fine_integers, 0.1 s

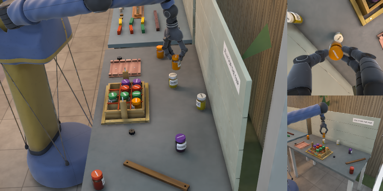R 852 3 192, 9 3 -100, -91 42 -7, 36, tips 0 -29 176, 15 29 178, -15 29 178. Base. Camera 1213 -1734 1185, -25 78 -58, 96 27 -6
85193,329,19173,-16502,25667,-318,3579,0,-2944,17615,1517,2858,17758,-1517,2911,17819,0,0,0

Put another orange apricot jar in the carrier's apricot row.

82153,-4196,19631,-16826,25562,-296,2118,0,-1748,17276,1517,1912,17510,-1517,1867,17554,-16,5,-3
